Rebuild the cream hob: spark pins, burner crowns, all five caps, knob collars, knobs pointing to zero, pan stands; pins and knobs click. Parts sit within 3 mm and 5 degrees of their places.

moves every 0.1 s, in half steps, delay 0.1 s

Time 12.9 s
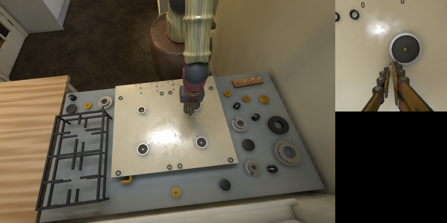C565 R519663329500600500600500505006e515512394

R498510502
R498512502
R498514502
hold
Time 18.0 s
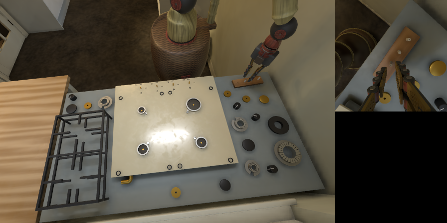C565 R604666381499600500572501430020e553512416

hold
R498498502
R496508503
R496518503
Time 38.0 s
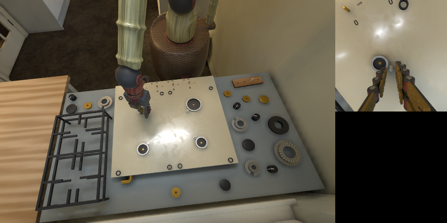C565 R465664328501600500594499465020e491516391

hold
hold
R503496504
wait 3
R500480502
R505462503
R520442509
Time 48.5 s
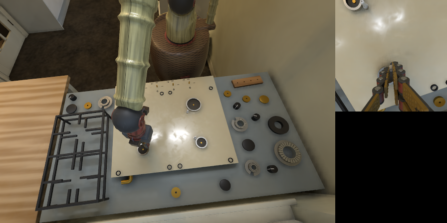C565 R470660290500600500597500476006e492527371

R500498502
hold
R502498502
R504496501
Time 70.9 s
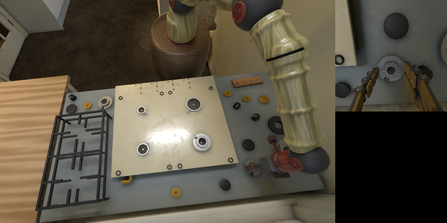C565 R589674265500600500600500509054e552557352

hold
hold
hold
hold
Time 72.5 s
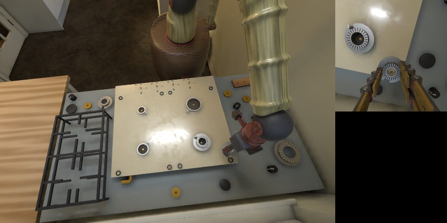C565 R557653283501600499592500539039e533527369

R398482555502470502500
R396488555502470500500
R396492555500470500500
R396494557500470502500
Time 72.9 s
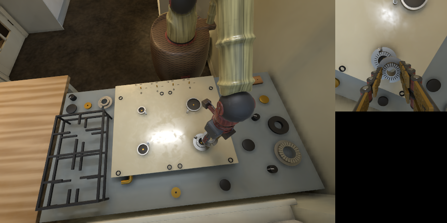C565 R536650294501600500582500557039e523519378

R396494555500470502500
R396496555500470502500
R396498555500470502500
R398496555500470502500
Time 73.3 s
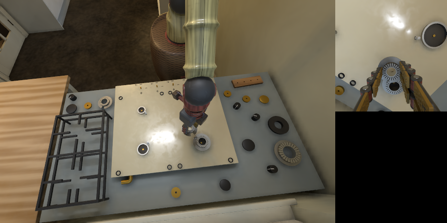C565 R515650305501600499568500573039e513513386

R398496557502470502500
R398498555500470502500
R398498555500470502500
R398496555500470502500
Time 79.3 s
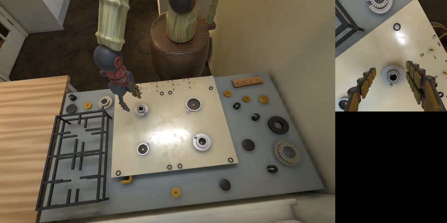C565 R449653338501600500549500587070e487510401

R408502533502564500500
R409502535502566502500
R409502534500566502500
R408502533501564504500
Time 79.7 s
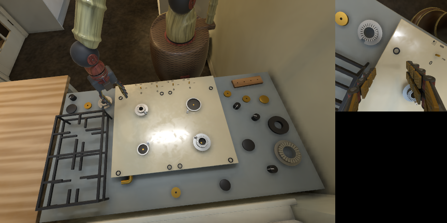C565 R430654344502600500583499556071e477513402

R413502534500560502500
R418502531500554502500
R435500524500536502500
R456500518500516502500
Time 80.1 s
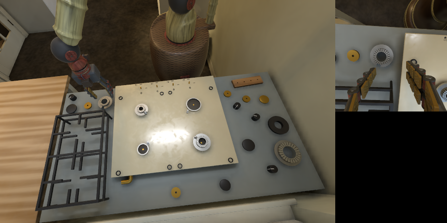C565 R411655350501600499599499515071e468516403

R479498510500504502500
hold
R500494502500500502500
R502496502
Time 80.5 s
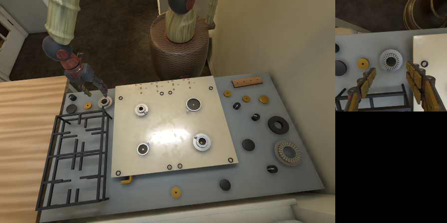C565 R405656352501600500600499508071e464518403

hold
R502500502500502500494
R500510502500508500500
R501526504500516500500
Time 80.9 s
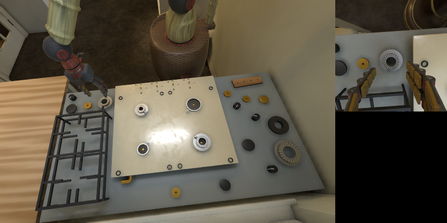C565 R405656352500600500600500507071e465518403

R501546504500530500500
R503562504500540500500
R503564504500536500500
R503556504498522502480
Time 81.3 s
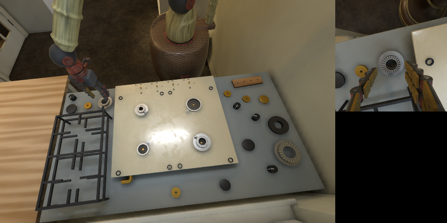C565 R405663352501600500600499492065e461522400

R502538502498510502500
R505526503
R502512502
hold
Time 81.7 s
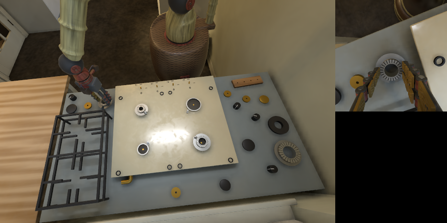C565 R405674352500600500597500478052e458527398

hold
R503502504500500500520
R503488504
R503468504
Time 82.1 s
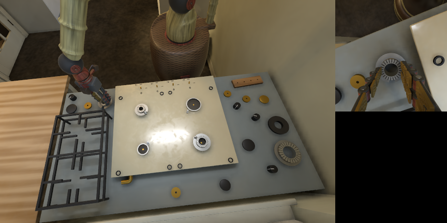C565 R405673352500600500597500477045e458527397

R503450504
R503448504
R503462504
R500478502
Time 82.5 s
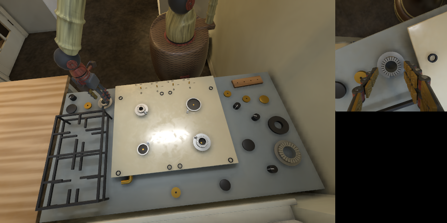C565 R405668352500600500597500477060e461523400

hold
hold
hold
R503510504
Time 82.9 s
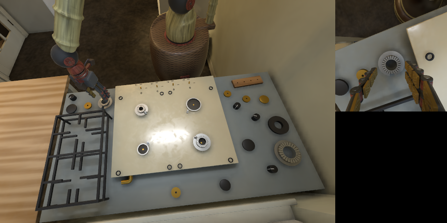C565 R405664352500600500597500477065e462522401

R503524504
R500540502
R500542500500500500480
R503536504
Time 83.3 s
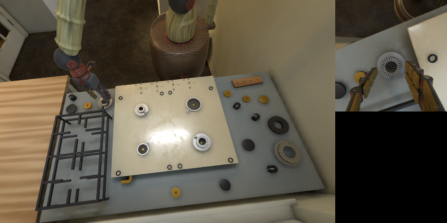C565 R405669352500600500597500477065e460524399

R503524504
R503510504
hold
hold
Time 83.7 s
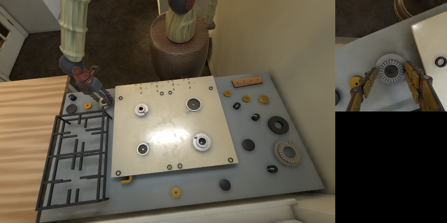C565 R405675352500600500597500477062e457528397

hold
hold
hold
R502478500
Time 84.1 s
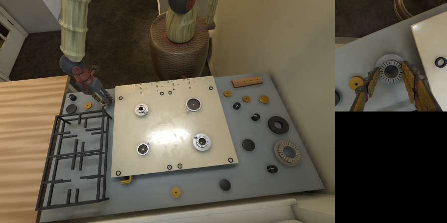C565 R405675352500600500597500477052e457528397

R504456497500498500490
R512426488500486500500
R525410479500470500500
R531404468500452500500
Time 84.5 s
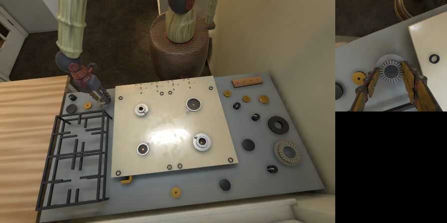C565 R406668351500600500598500481052e461524399

R533412466500436500500
R536426461500428500500
R541436454500428500500
R549450447500428498500
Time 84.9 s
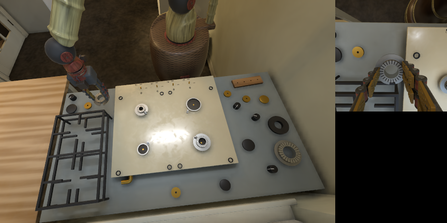C565 R412651344500600500598500522051e470515401

R553460442500428498500
R558478439500428500500
R560490437500428500500
R560496437500428498500
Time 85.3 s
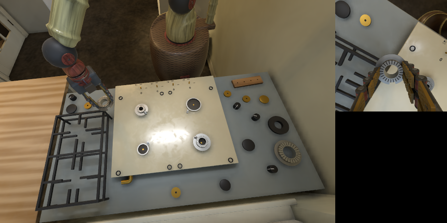C565 R422643332500600500574500567051e476513398

R560498437498428498500
R560504437498428498500
R560506439498428500500
R560508439498428500500
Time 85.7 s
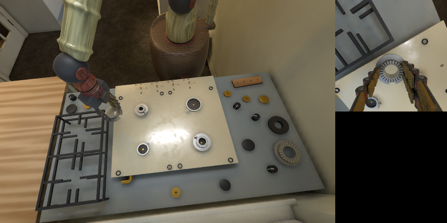C565 R435644318500600501531499595051e480515391

R560510437498428498500
R560512437498428498500
R558514437498428498500
R558514439498428500500
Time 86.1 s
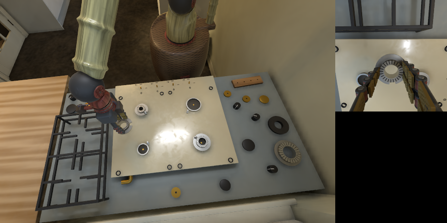C565 R447647305500600500480500598051e484519383

R560514439500430500500
R562520436498436500500
R560526439498446498500
R545530455498468498500
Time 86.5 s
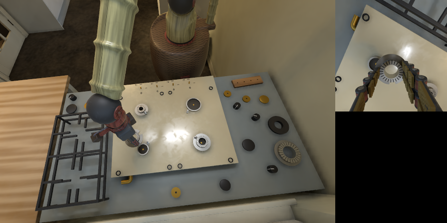C565 R459651291500600501436499576051e488524374

R528528473498486500500
R511518492498498500500
hold
hold
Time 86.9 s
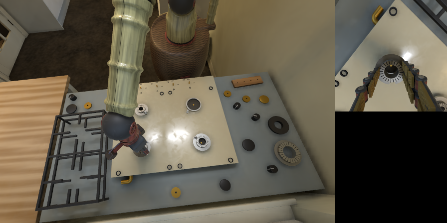C565 R465657284500600500424500566051e490529368

hold
R502502502
R504508501
R504514501
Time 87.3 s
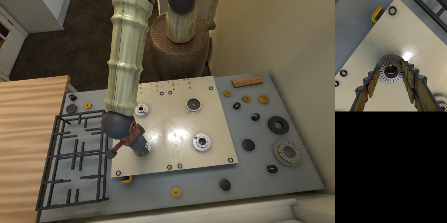C565 R465657284500600500425500566051e490530368

R502512502
R501506504
hold
hold
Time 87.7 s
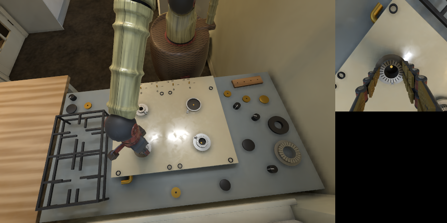C565 R466660284500600500425500566051e490531367

hold
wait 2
R502496502
R502498502
hold
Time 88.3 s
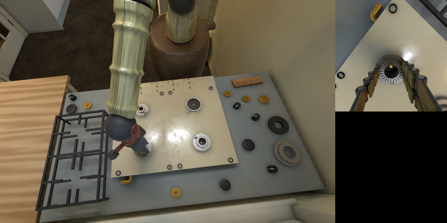C565 R465661284500600500425500566051e490531367

R500500502
R500500502
R500502502
R502500502
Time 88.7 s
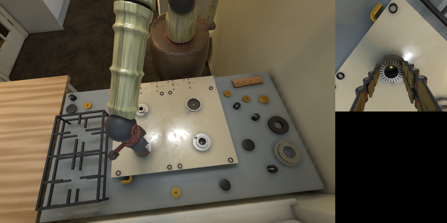C565 R465661284500600500425500566051e490532367

hold
hold
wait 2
R501500504
R501504504
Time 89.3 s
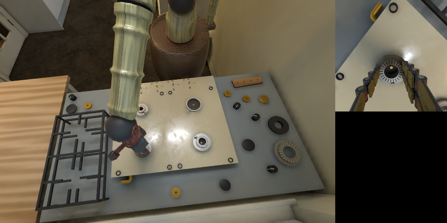C565 R465662284500600500425500566051e490532366

R502504502
R502498502
hold
hold
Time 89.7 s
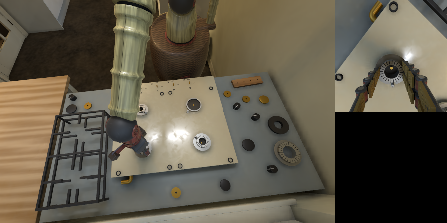C565 R465663284500600500425500566051e490532366

hold
R501498504500500500514
hold
hold
R502498502
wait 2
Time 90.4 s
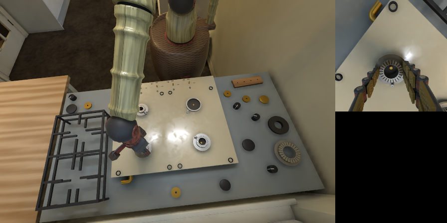C565 R465663284500600500425500566058e489533366

hold
hold
hold
R500478502500500500540
R507460503500500500540
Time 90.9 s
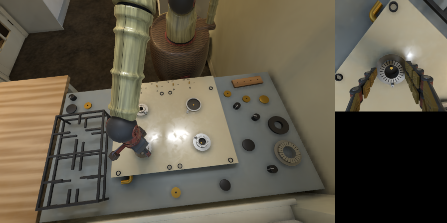C565 R466663284500600500425500566066e490533366

R533446502500502500540
R565450503500508500540
R593464500500518500539
R610480501500526500500
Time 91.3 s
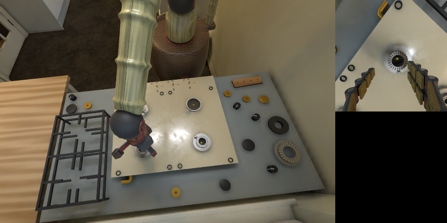C565 R474654284500600500428500569081e493528369

R618494501500534500500
R618494499500538500500
R616496502500540498500
R616496500500540498500
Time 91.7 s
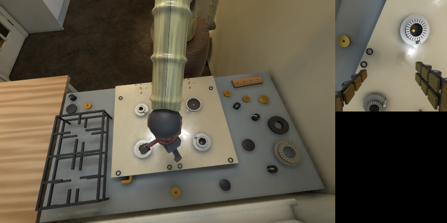C565 R498653284499600500447500585108e505525370

R616496500500540498500
R616496500500540498500
R616496500500540498500
R616496500500540498500
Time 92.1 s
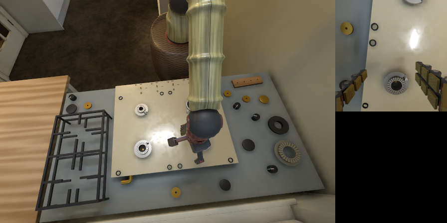C565 R522653283500600500473500596108e515524370

R614498500500540500500
R614500500500540500500
R614500500500540498500
R613500498500540498500
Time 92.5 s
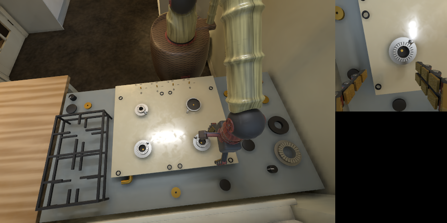C565 R546653283499600500502500600108e527526369

R612502500500540498500
R614500500500540498500
R612500500500540498500
R611502498498540498500
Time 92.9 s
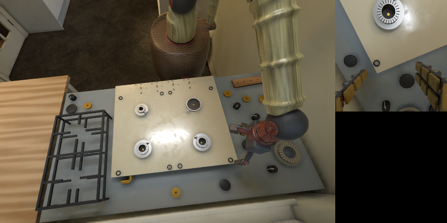C565 R570654283499600501530500595108e538530368

R611502498498540498500
R614502500500540498500
R614502500500540498500
R612502500500540498500
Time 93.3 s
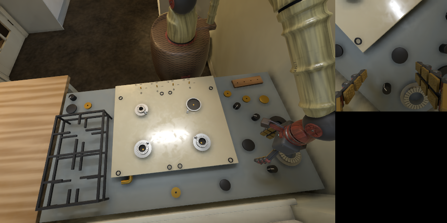C565 R590655282499600500553500585108e550536366

R612502500500540498500
R611502498500538498500
R609502499500530498500
R602500500498522498500
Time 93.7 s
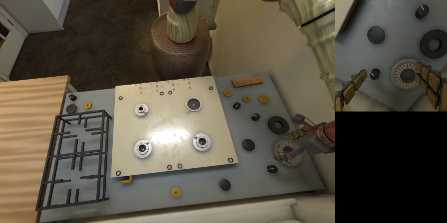C565 R617656282499600501577500564108e563546364

R580500502498512498500
R553498503
R525496502
R504494501500500498500
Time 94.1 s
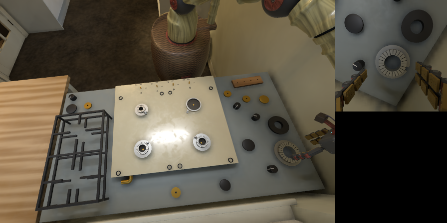C565 R633657281499600500582501558108e572555363

hold
hold
R498496502500500498500
hold
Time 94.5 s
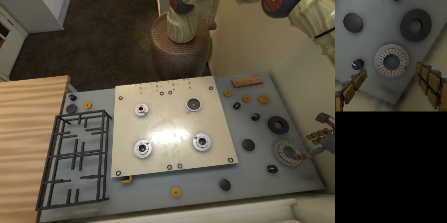C565 R633656281499600500582500558108e573556363

R498504502500492500500
R496516503500476500500
R496530503500460500500
R498534500500446500500
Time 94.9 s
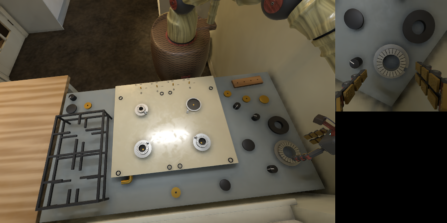C565 R633659281500600500575500566108e573557362

R498538502500438500500
R498538502500436498500
R498540502500444498500
R498540502500458498500
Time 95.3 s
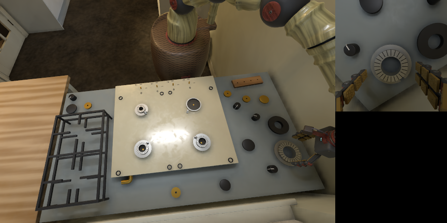C565 R633668281500600501540500592108e574561361

R498538502498474500474
R496532503
R498518502
hold
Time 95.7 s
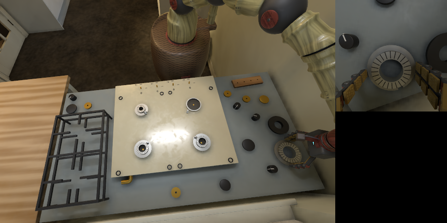C565 R633676281500600500525500597108e575566360

R497498505
hold
hold
hold
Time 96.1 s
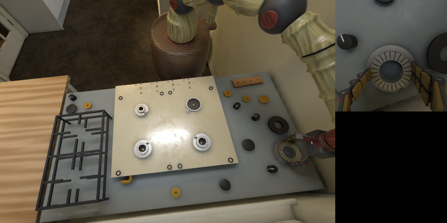C565 R633677281500600500525500597091e575566360

hold
hold
hold
R494496503
R492496503
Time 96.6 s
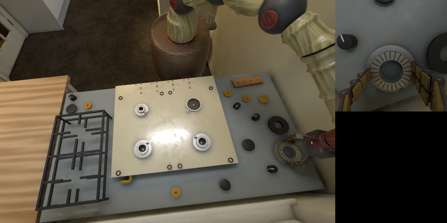C565 R633676281500600500525500597090e575566360

hold
hold
hold
R494480503
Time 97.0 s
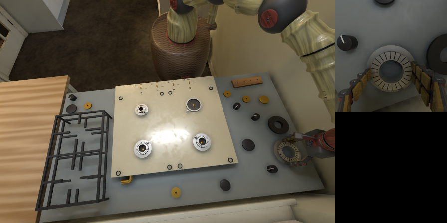C565 R633676282500600500525500597090e575566360

R487464508
R463450521500508498500
R434448538500518500500
R411456550500536500500
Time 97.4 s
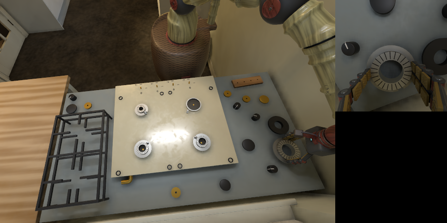C565 R628671284500600499529501596090e572559362

R406464555502554500500
R404474556502566500500
R408474553502568502500
R408474553502568502500
